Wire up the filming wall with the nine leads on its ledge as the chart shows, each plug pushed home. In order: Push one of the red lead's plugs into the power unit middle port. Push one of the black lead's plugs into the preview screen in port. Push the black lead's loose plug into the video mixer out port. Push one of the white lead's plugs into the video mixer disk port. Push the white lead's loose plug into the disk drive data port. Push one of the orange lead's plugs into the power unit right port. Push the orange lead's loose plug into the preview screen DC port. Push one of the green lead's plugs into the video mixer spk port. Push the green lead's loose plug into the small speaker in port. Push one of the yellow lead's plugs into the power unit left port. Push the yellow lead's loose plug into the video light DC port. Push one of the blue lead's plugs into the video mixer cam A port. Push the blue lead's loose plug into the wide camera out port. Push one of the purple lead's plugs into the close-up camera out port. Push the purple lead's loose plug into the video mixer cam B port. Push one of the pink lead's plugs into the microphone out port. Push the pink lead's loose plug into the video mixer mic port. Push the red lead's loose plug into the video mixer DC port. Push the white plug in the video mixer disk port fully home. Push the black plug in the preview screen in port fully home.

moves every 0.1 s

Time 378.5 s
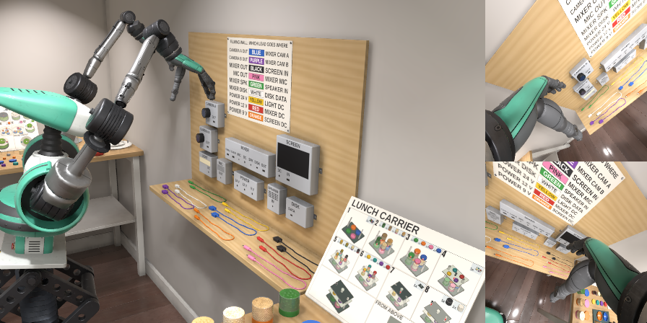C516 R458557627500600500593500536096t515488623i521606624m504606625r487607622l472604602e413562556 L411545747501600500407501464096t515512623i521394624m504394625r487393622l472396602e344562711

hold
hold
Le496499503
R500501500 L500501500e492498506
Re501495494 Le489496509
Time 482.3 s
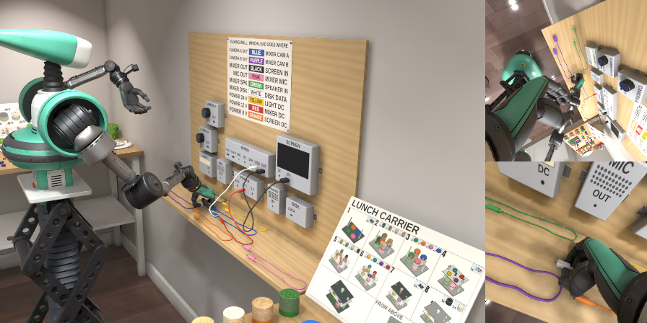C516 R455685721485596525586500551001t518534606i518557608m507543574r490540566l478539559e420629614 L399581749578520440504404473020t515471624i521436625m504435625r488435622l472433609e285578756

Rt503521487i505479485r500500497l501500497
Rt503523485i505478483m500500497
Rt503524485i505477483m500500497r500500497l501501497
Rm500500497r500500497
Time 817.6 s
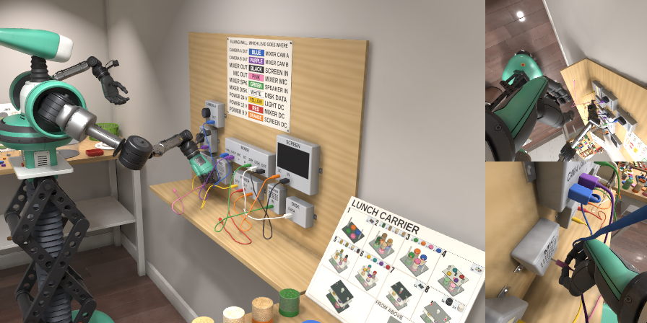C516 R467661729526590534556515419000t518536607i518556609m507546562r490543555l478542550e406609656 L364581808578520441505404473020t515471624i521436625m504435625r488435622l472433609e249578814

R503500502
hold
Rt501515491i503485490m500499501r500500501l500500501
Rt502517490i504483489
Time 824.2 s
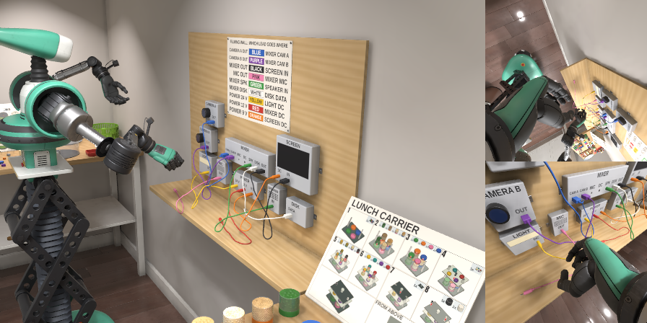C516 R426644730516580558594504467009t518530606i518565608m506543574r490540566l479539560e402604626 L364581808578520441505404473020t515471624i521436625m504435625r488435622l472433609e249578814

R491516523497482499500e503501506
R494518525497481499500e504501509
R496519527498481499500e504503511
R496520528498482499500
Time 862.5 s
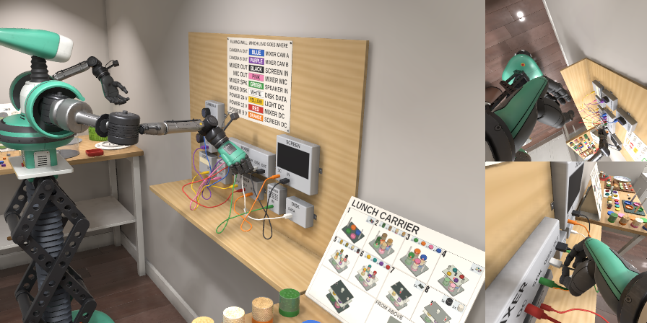C516 R502631670541585533552507415000t518537606i519553608m507543570r490540562l479540556e406580620 L364581808578520441505404473020t515471624i521436625m504435625r488435622l472433609e249578814

R501500501m500500497r500500497l500500498
Rt500506497m500500497r500500497l500500498
Rt501507496i502493496m500500497r500500497l500500498
Rt501508496i502492495m500500497l500501498
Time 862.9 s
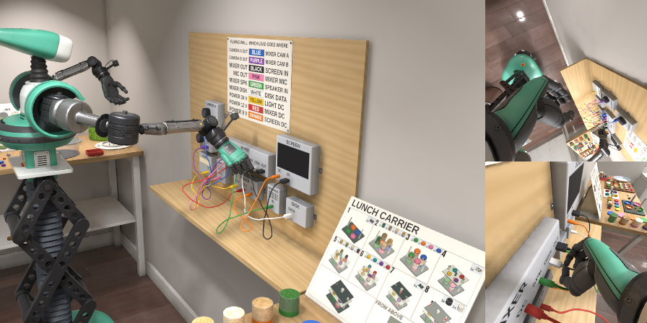C516 R502632670541585532552507415000t518537607i520553609m507544566r491540559l479540553e406580620 L364581808578520441505404473020t515471624i521436625m504435625r488435622l472433609e249578814

Rt501509495i501491494m500500497r500501498l500501498
R501499502t501510494i500489493m500501498
R501498504t501512494i497489493r499501499l500501499
R501498504t502512493i499488492r499501499
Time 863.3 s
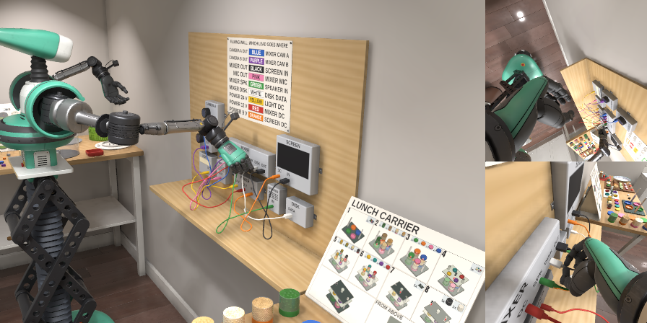C516 R503631670541585532552507415000t516537607i519553609m507544563r490541557l478541551e406580620 L364581808578520441505404473020t515471624i521436625m504435625r488435622l472433609e249578814

R502497504
R503497504r500502499
R503498504
hold
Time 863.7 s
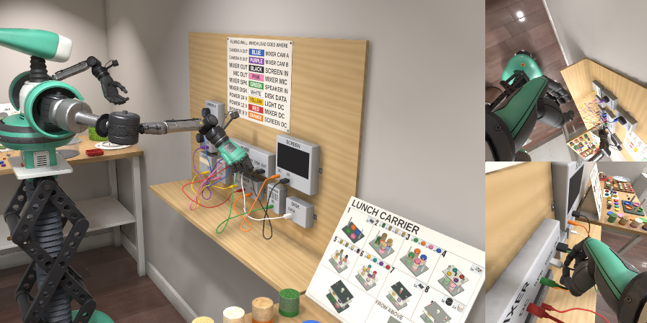C516 R503631670541585532552507415000t517537606i519553608m507544563r490543556l478541551e406580620 L363581808578520441505404473020t515471624i521436625m504435625r488435622l472433609e249578814

R504500504
hold
R504499504
R504499505
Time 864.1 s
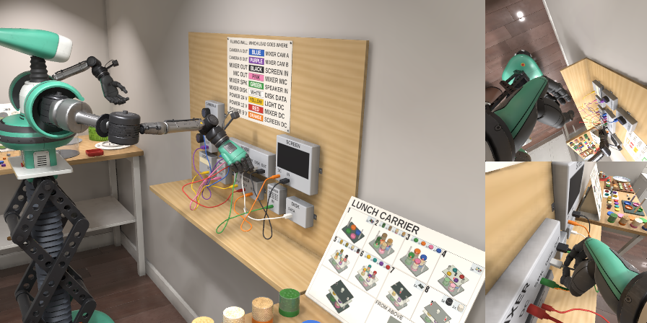C516 R503631670541585532552507415000t516537606i519553608m507544563r490543556l478541551e406580621 L363581808578520441505404473020t515471624i521436625m504435625r488435622l472433609e249578814

R504499505
hold
hold
R501500504
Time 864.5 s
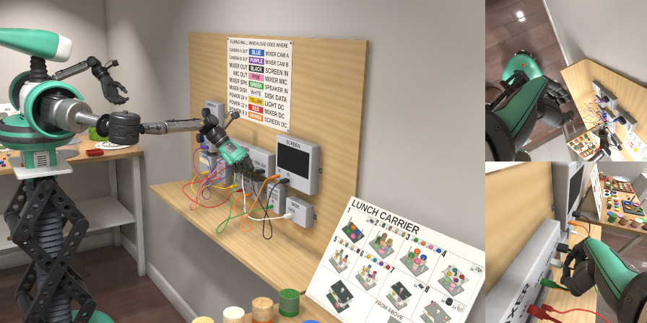C516 R503631670541585532552507415000t516538606i519553608m507544563r490543556l478541551e406580621 L363581808578520441505404473020t515471624i521436625m504435625r488435622l472433609e249578814

R500500502
R500500502
hold
hold
R500500501500500500500
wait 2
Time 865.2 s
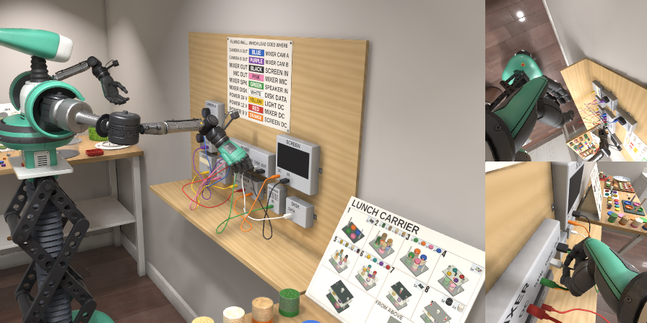C516 R503631670541585532552507415000t516537606i519553609m507544563r490543556l478541551e406580620 L364581808578520441505404473020t515471624i521436625m504435625r488435622l472433609e249578814

hold
R500500500
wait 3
Rm500501499
R500500501t502510495i502491494m500500501r500500501
R500499502t502504498i501498497m499499505r500500503l501499503
R500499503t501498500i499506499m499499509r500498507l501498507
Rt501496500i499507499m500499509r500498508
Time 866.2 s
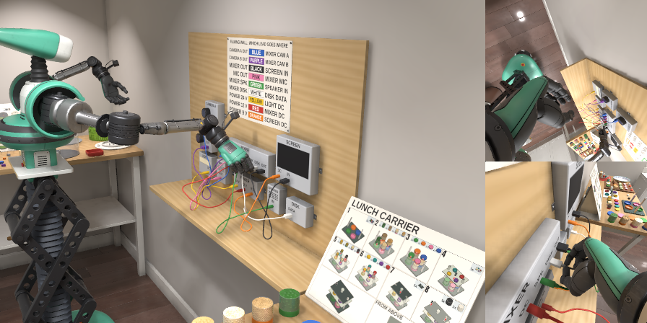C516 R503631671541585532552508415000t517538606i519555608m506544568r490542560l479540554e406580620 L364581808578520441505404473020t515471624i521436625m504435625r488435622l472433609e249578814

Rt501495501i499507500l500499504
Rm500500502r500499503l500500502
Ri500501500m500500501
Rl500500501
hold
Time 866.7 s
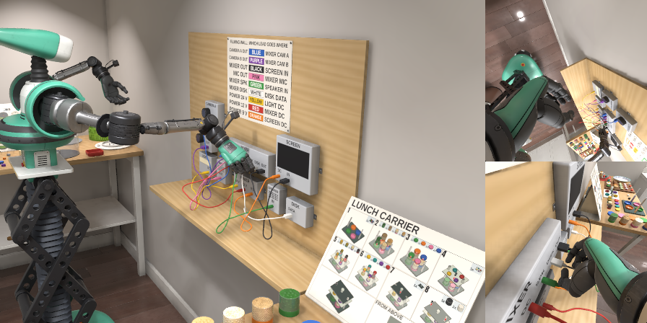C516 R503631671541585533552507415004t518533607i518561608m507543574r490540566l479539559e406580620 L364581808578520441505404473020t515471624i521436625m504435625r488435622l472433609e249578814

hold
R497496498
R493491495
R486484490
R479479486501499501500
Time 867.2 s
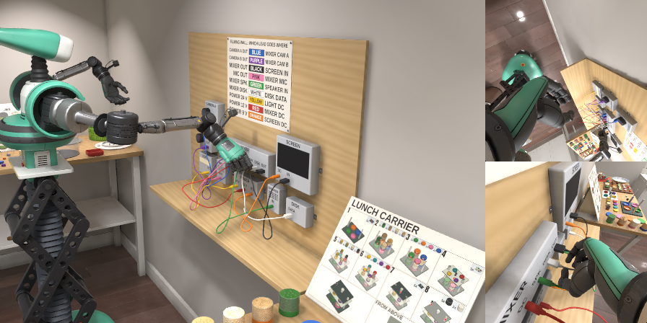C516 R500627669541585532552507415004t518533607i518561608m507543574r490540566l479539559e404579617 L364582808578520441505404473020t515471624i521436625m504435625r488435622l472433609e249578814

R473478482
R470481481
R470488482500499500500
R471495484
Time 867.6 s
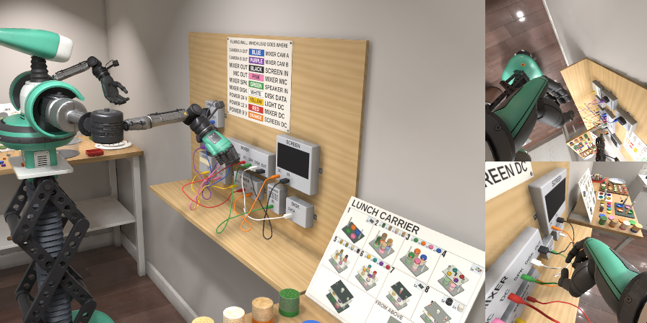C516 R490620662540585533553508415004t518533607i518561608m507543574r490540566l479539559e396575605 L364581808578520441505404473020t515471624i521436625m504435625r488435622l472433609e249578814

R472500486500499501500
R473501487
R480501490
R491501495
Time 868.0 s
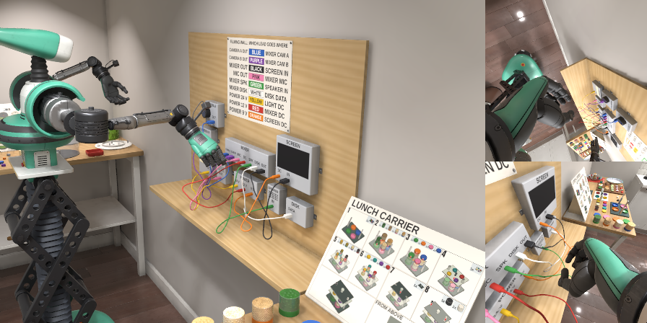C516 R478620656540585534554508416004t518533607i518561608m507543574r490540566l479539559e387573597 L364581808578520441505404473020t515471624i521436625m504435625r488435622l472433609e249578814

hold
hold
hold
hold
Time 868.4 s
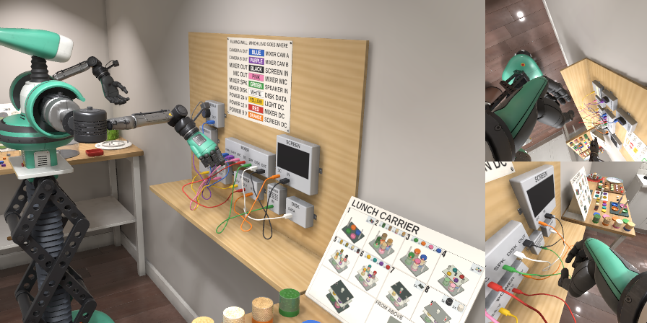C516 R477620655539586534554509416004t518533607i518561608m507543574r490540566l479539559e387573597 L364582808578520441505404473020t515471624i521436625m504435625r488435622l472433609e249578814

B501499500
B506491500
B514478500
B520469500
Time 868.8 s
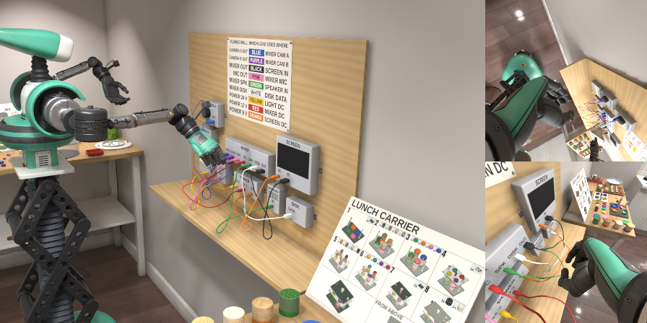C516 R480618654540585533554508416004t518533607i518561608m507543574r490540566l479539559e391573595 L366581807578519441504404474020t515471624i521436625m504435625r488435622l472433609e254578812

B520467500
B516474500
B508487500
hold
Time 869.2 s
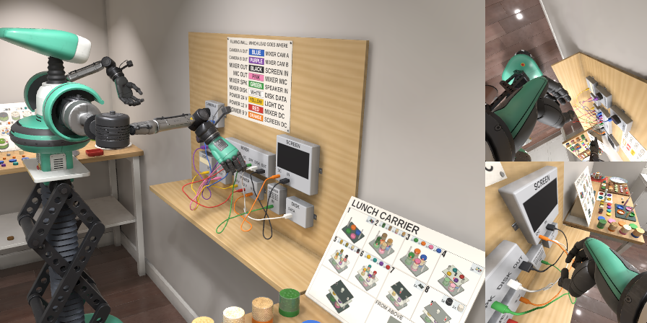C516 R496622646538586534553510416004t518533607i518561608m507543574r490540566l479539559e402573590 L383581798578522441506404473020t515471624i521436625m504435625r488435622l472433609e265578806

hold
hold
hold
hold
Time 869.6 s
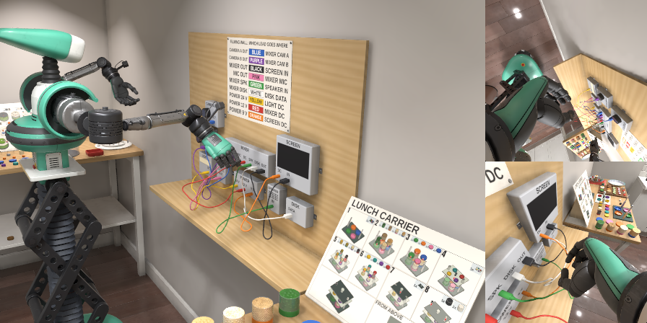C516 R491619649540585534554508416004t518533607i518561608m507543574r490540566l479539559e402573590 L377582802578520441504404474020t515471624i521436625m504435625r488435622l472433609e264578806

hold
hold
hold
hold
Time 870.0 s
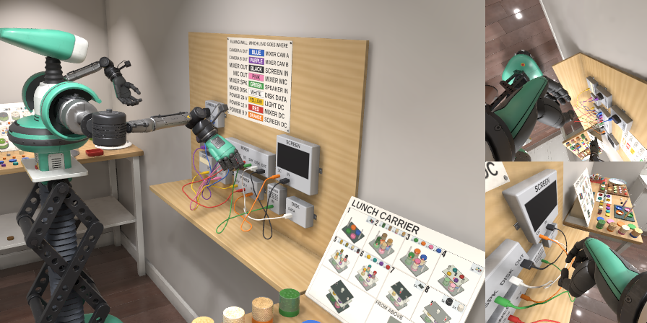C516 R493620648539586534554509416004t518533607i518561608m507543574r490540566l479539559e402573590 L379581800578520441505404473020t515471624i521436625m504435625r488435622l472433609e265578806

hold
R511501486t500498500i500502500
R521501472
R527500463501500500500
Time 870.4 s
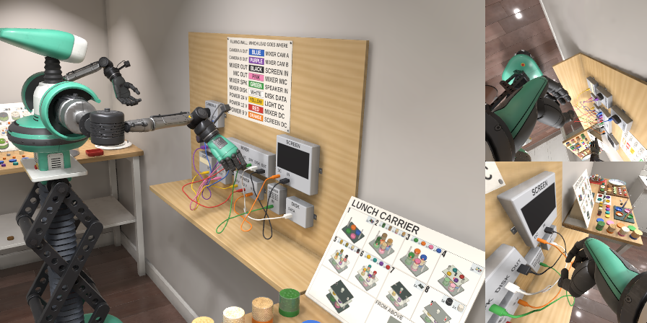C516 R497620643539586534553509416006t518532607i518562608m507543574r490540566l479539559e401573589 L379582801578520441505404473020t515471624i521436625m504435625r488435622l472433609e265578806

R529499460
R531499459501499499500
R533501463
R534505478
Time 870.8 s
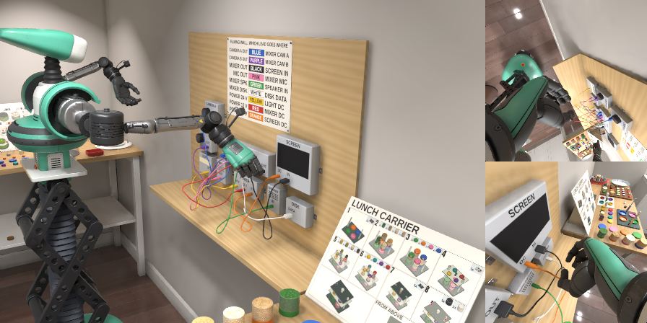C516 R508620628539585535554510417007t518531607i518563608m507543574r490540566l479539559e402573590 L379581801578520441505404473020t515471624i521436625m504435625r488435622l472433609e265578806

R534508494
R531509506
R524508510
R513505509
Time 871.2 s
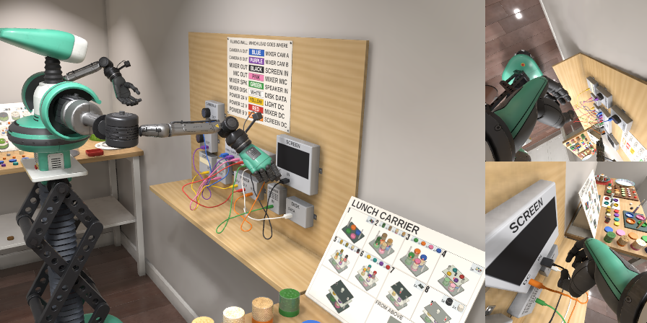C516 R523624627539585536555510417007t518531607i518563608m507543574r490540566l479539559e411576598 L379582801578520441505404473020t515471624i521436625m504435625r488435622l472433609e265578806

hold
hold
hold
hold
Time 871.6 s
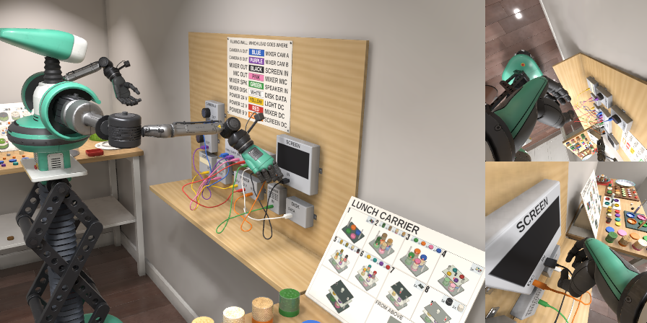C516 R524624628539585535554510417007t518531607i518563608m507543574r490540566l479539559e412577599 L379581801578520441505404473020t515471624i521436625m504435625r488435622l472433609e265578806

hold
R501500500
R501500500
hold
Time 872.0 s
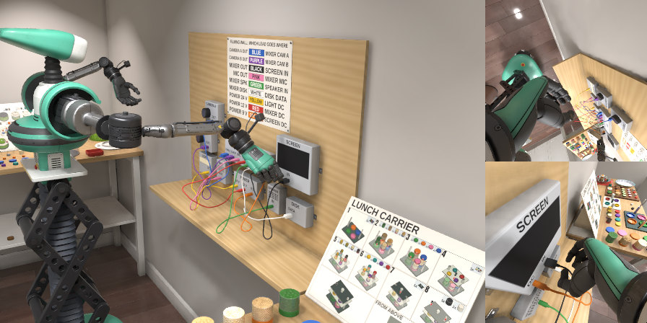C516 R524624628539585535554509417007t518531607i518563608m507543574r490540566l479539559e412577599 L379582801578520441505404473020t515471624i521436625m504435625r488435622l472433609e265578806

hold
R503504501501500501500
R506508502
R507510503501500502500
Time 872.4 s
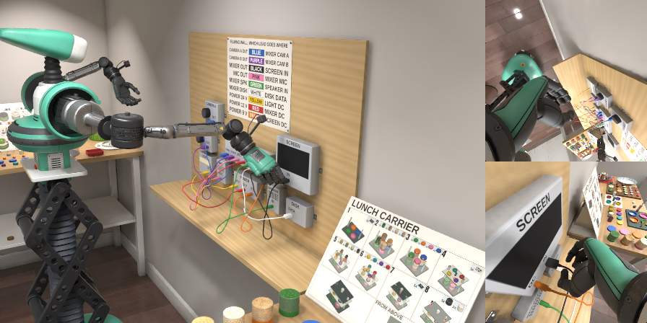C516 R525626628539585536554511417007t518531607i518563608m507543574r490540566l479539559e413578600 L379581800578520441505404473020t515471624i521436625m504435625r488435622l472433609e265578806

R507510503
R505508502501501501500
R503507502
hold
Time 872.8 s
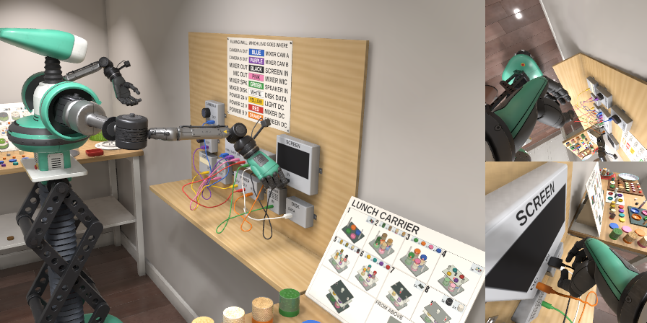C516 R527630630537585537554513417007t518531607i518563608m507543574r490540566l479539559e415579603 L379582801578520441505404473020t515471624i521436625m504435625r488435622l472433609e265578806

hold
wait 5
Rt500505500i500495500
hold
Ri501495500
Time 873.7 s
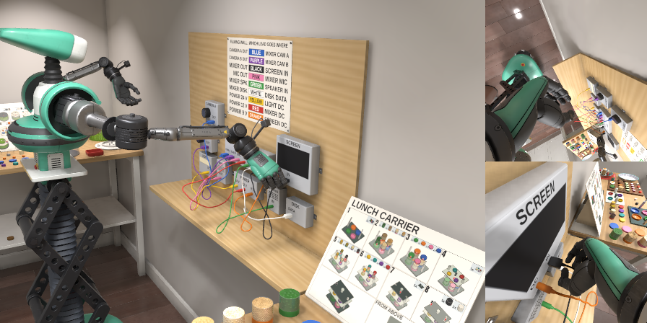C516 R527630629537585537553513416002t518534607i518559608m507543574r490540566l479539559e415579603 L379581801578520441505404473020t515471624i521436625m504435625r488435622l472433609e265578806

Ri501495500
Rt500501500i501495500
Rt499501500i500495500
Rt499502500i500495500
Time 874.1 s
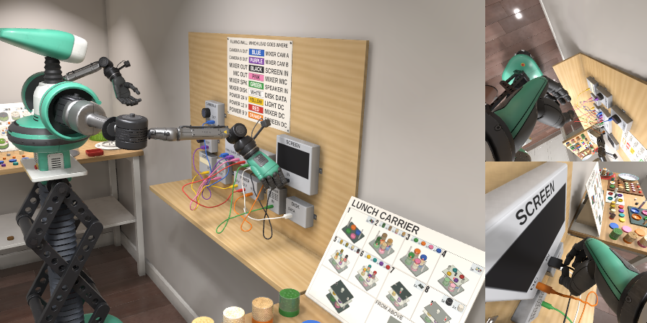C516 R527630629537585537553513416000t518537607i519554608m507543574r490540566l479539559e415579603 L379581800578520441505404473020t515471624i521436625m504435625r488435622l472433609e265578806

Rt500503500i500499500
Rt500500499i500499499
Rt501504497i501495497m500500499r500500499l500500499
Rm500500497r500500497l500500497
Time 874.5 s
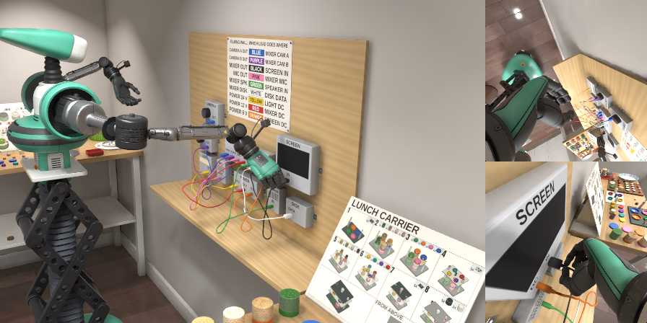C516 R527630629537585537553513416000t518537606i519553608m507543574r490540566l479539559e415579603 L379581801578520441505404473020t515471624i521436625m504435625r488435622l472433609e265578806

Rt500505498l501500497
Ri501495497m500500497r500500497
Rt500506497i501494497m500500497r500500497l501501498
Rm500500497l500500498
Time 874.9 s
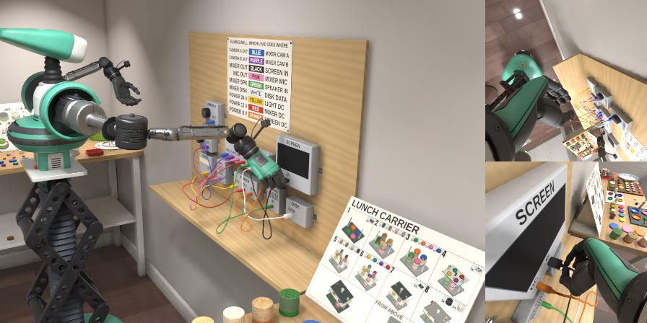C516 R527630629537585537553513416000t518537607i519552608m507543570r490540562l479540556e415579603 L379581800578520441505404473020t515471624i521436625m504435625r488435622l472433609e265578806

Ri501494496m500500497r500500497l500500498
Rt501507497m500500497l500500498
R501499501i502493496m500500497r500501497l500501498
R501498502t501507496m500500497l500501498
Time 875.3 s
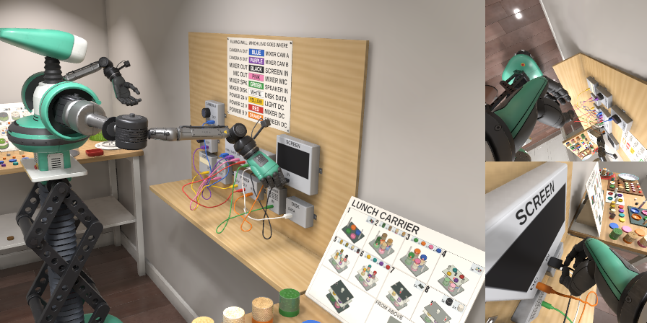C516 R527630629537585537553513416000t518537607i519552608m507543566r490540559l479540553e415579603 L379581800578520441505404473020t515471624i521436625m504435625r488435622l472433609e265578806

R501497504t501508496i501492495m500501498
R502496506t501509495i500491494m500501498r499501499l500501499
R502497506t501510494i500490493l500501499
R503498505t502511494i503489493m500501499r500501499
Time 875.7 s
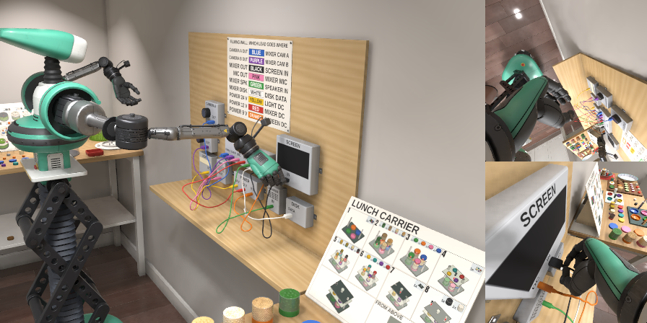C516 R527629630537585537553513416000t517537606i519552609m507544563r490541557l478541552e416579604 L379581800578520441505404473020t515471624i521436625m504435625r488435622l472433609e265578806

Rt502512493i503488492r500501499
R504499505t502512494i502488492
Rr500501499
R505499505
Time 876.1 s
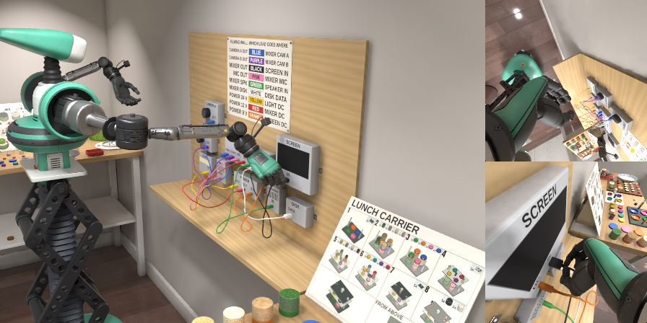C516 R528629630537585537553513416000t516538606i519553609m507545563r490542556l478542551e416579604 L379581800578520441505404473020t515471624i521436625m504435625r488435622l472433609e265578806

hold
hold
R504500506
hold
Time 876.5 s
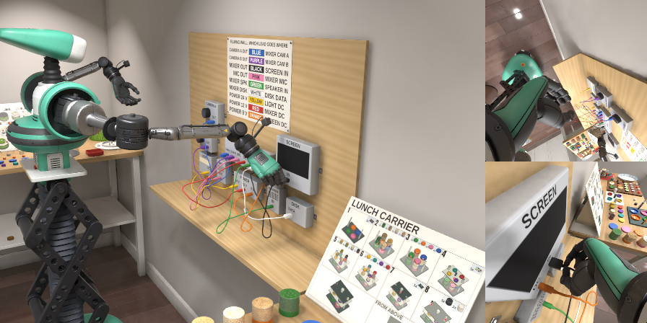C516 R528629630537585537553513416000t516538606i519553609m507545563r490543556l478542551e416579604 L379581800578520441505404473020t515471624i521436625m504435625r488435622l472433609e265578806

hold
R501499505
R500499503
R500500503
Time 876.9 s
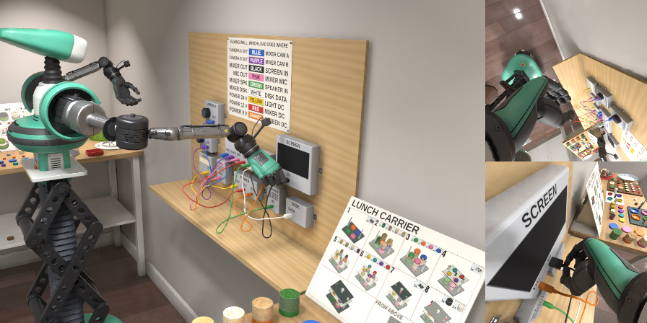C516 R528629630537585537553513416000t516538606i519553609m507545563r490543556l478542551e416579604 L379581800578520441505404473020t515471624i521436625m504435625r488435622l472433609e265578806

hold
hold
hold
R500500501500500500500
hold
